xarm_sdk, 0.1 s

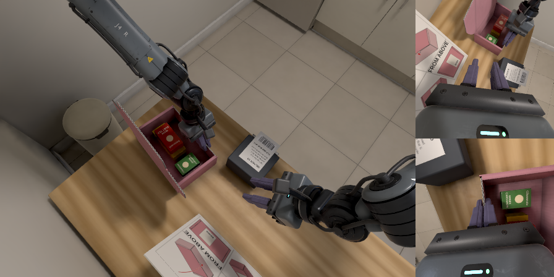R 380 26 840, 15 35 -93, 93 -37 1, 6. L 496 204 1018, -3 -67 -74, -100 5 0, 30. Base. Camera 658 149 1595, -37 -15 -92, -44 90 3
right.set_servo_cartesian([379.6, 26.1, 840.1, 179.6, -22.1, 68.3])
right.set_gripper_position(55)
left.set_servo_cartesian([496.4, 203.5, 1017.8, -179.7, -42.0, -93.2])
left.set_gripper_position(274)
base.move(0.0, 0.0, 0.0)

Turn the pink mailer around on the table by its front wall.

right.set_servo_cartesian([368.7, 16.9, 840.1, 180.1, -21.9, 77.6])
right.set_gripper_position(2)
left.set_servo_cartesian([496.5, 203.5, 1018.1, -179.7, -42.0, -93.3])
base.move(0.0, 0.2, 0.0)
